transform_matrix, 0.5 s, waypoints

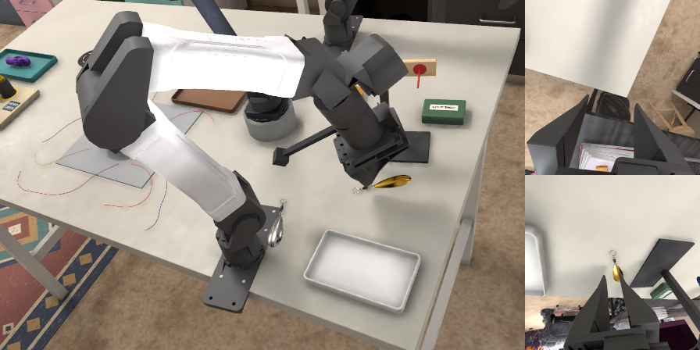R 224 -143 45, 30 24 -93, -47 88 8, 22. L 398 296 112, -5 2 -100, 0 100 2, 75. Camera 397 -670 662, -40 58 -71, 91 35 -22
right matrix: -0.834 -0.466 0.296 0.224 -0.408 0.882 0.238 -0.143 -0.372 0.078 -0.925 0.045; gripper: 0.022
left matrix: -0.999 -0.002 -0.054 0.398 -0.003 1.000 0.017 0.296 0.054 0.017 -0.998 0.112; gripper: 0.075

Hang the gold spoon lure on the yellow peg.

right matrix: -0.826 -0.481 0.295 0.216 -0.420 0.873 0.247 -0.136 -0.376 0.080 -0.923 0.015; gripper: 0.019
